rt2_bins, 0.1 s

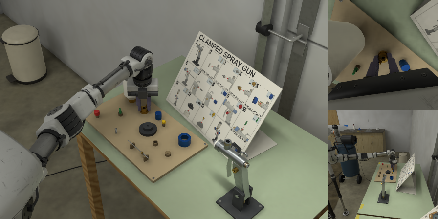R 922 129 22, 1 0 -100, 56 -83 1, 24. Base. Camera -17 -603 1030, 63 43 -65, 56 -83 -1

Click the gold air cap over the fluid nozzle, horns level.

0 128 128 130 128 128 128 254 128 128 128
